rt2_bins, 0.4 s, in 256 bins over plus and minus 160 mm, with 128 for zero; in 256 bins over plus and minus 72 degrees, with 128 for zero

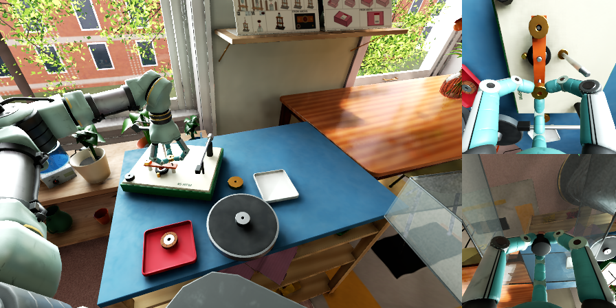R 398 -333 302, 0 0 -100, 0 100 0, 15, tips 0 -13 144, 14 10 144, -13 10 145. L 496 426 101, 0 0 -100, 70 71 0, 20, tips 0 19 132, 15 -8 132, -16 -9 132. Base. Head 24 38. Camera 104 35 533, 72 32 -62, 41 -91 0

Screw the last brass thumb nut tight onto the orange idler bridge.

0 128 128 128 128 128 128 181 128 128 128 128 128 128 128 128 128 128 128 118 128 127 129 245 128 128 128 128 128 128 128 128 128 128 128 128 128 128
